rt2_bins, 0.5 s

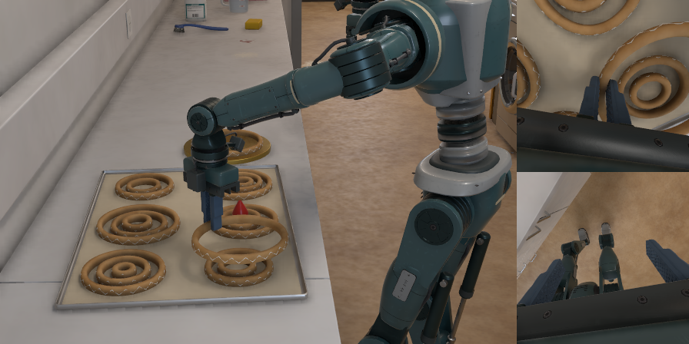R 313 -161 222, 0 0 -100, 0 -100 0, 110. L 244 580 65, 0 0 -100, -97 23 0, 11. Base. Camera -583 1612 689, 53 -76 -37, -82 -57 -1

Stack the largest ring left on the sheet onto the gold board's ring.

0 128 128 128 128 128 128 0 182 64 154 129 127 200 235 128 128 128
